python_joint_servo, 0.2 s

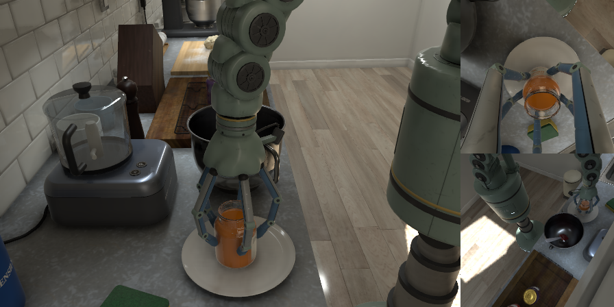R joints -66 20 -3 19 5 14 -49, 216 507 56, 2 5 -100, -46 89 4, 63, tips 0 -33 190, 41 -13 191, 26 36 191, -21 29 190, -28 -9 191. Torso joints 304. Camera -150 862 507, 62 -60 -50, -71 -71 -2
arm.servo_j([-1.158, 0.351, -0.054, 0.325, 0.083, 0.243, -0.859])
arm.gripper.move(0.063)
arm.move_thumb(0.000, -0.033, 0.190)
arm.move_index(0.041, -0.013, 0.191)
arm.move_middle(0.026, 0.036, 0.191)
arm.move_ring(-0.021, 0.029, 0.190)
arm.move_little(-0.028, -0.009, 0.191)
torso.move(0.304)

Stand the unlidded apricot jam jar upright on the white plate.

arm.servo_j([-1.159, 0.350, -0.053, 0.326, 0.083, 0.243, -0.860])
arm.gripper.move(0.048)
arm.move_thumb(0.000, -0.001, 0.178)
arm.move_index(-0.007, 0.008, 0.169)
arm.move_middle(-0.006, -0.008, 0.169)
arm.move_ring(0.013, -0.010, 0.166)
arm.move_little(0.013, 0.008, 0.171)
